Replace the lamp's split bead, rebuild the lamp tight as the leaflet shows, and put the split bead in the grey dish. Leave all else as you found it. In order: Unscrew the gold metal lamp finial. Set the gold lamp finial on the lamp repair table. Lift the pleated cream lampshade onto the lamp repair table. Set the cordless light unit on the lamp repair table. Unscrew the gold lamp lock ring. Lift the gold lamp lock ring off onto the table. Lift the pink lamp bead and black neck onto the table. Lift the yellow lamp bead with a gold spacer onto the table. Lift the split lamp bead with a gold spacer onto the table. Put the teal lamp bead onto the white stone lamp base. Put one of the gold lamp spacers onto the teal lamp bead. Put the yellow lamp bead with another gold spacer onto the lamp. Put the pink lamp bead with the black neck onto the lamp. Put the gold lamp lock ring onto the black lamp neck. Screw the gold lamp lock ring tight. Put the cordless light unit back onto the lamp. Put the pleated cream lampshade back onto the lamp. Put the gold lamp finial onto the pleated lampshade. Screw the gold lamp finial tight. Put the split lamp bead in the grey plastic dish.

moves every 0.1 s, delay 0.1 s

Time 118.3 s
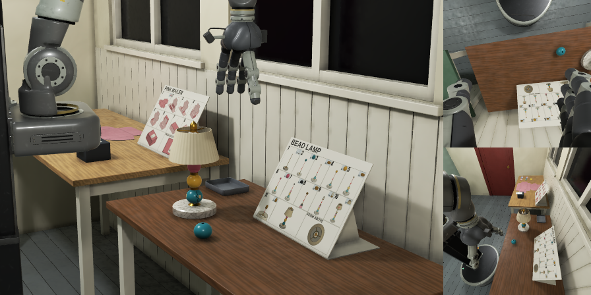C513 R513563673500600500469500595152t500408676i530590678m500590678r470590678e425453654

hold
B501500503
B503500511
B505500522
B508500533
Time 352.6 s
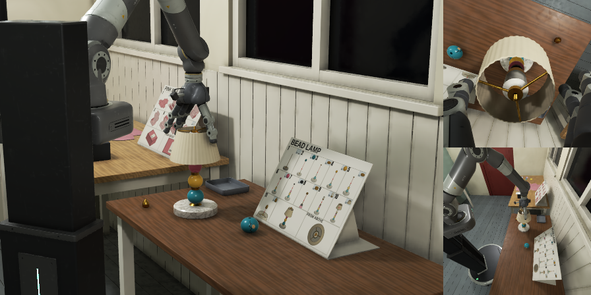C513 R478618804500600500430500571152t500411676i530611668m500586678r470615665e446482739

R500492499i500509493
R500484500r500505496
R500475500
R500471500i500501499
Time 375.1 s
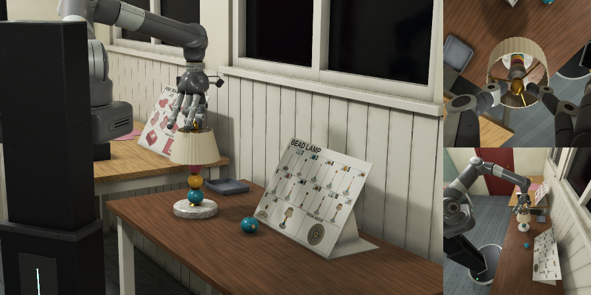C513 R479609804500600500469500405032t500471676i530621660m500526678r470621660e393510764

R500499500500447500500r500502498
R500499500500448500500i500501499r500502498
R500500500500448500500
R500500500500447500500r500503497
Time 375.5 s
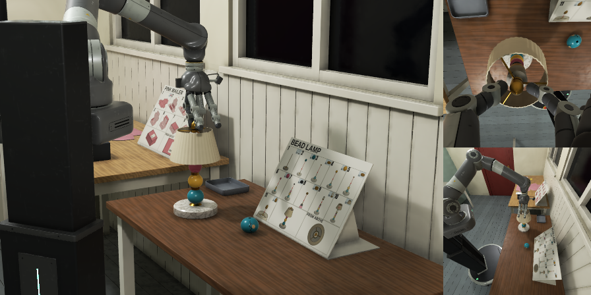C513 R478609804500600500549500413032t500471676i530625657m500526678r470622659e400499760

R500499500500447500500e516482490
R500499499500448500500
R499500499500448500500
R500500500500447500500
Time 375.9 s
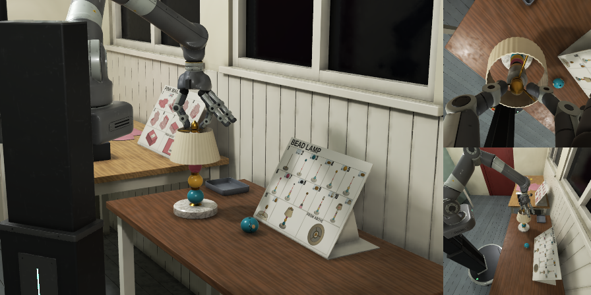C513 R478609804500600500598500478032t500471676i530625657m500526678r470622659e408490755

R500500500500447500500
R500499500500447500500e518488490
R500499500500448500500
R500500500500447501500
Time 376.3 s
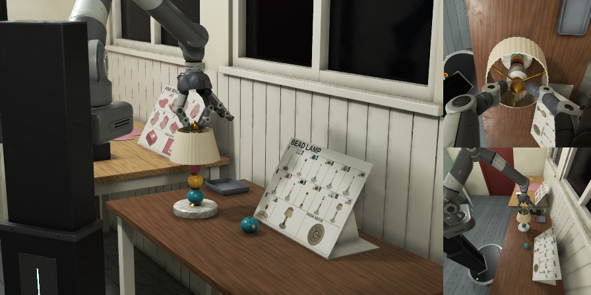C513 R478609804501600500582500558032t500471676i530625657m500526678r470622659e417484750

R500500500500447501500
R500500499500448500500
R500499499500448500500e515495491
R500499500500447500500
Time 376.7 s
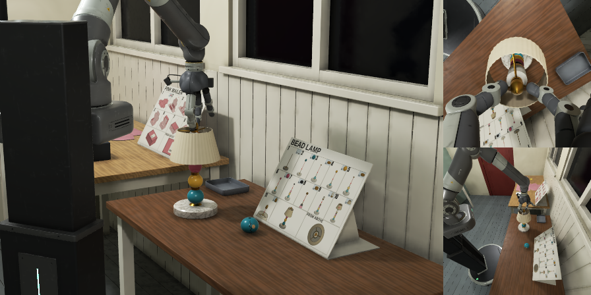C513 R478609803500600500502500600032t500471676i530625657m500526678r470622659e428479744

R500500500500447500500
R500500500500447500500
R500500500500448500500
R500500500500448500500
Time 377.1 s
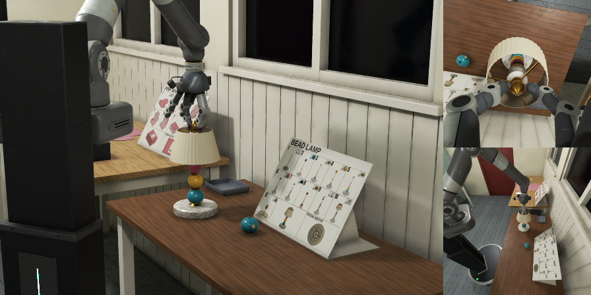C513 R478609804500600500435500576032t500471676i530625657m500526678r470622659e434478740

R500500500500447500500e515499493
R500500500500447500500
R500500500500448500500
R500500500500452500500
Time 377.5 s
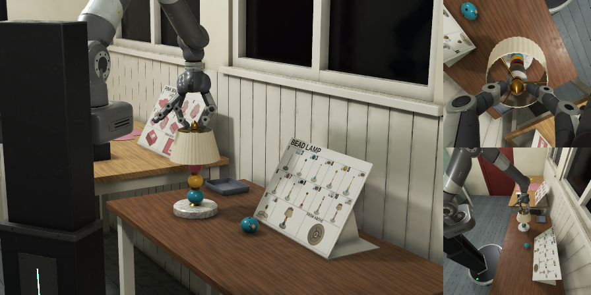C513 R478609804500600500400500492032t500471676i530625657m500526678r470622659e443477736

R500500500500457500500t500503500m500497500r500502498
R500500500500473501500t500506500m500495500
R500500500500491501500
Rt500506500m500495500r500503497
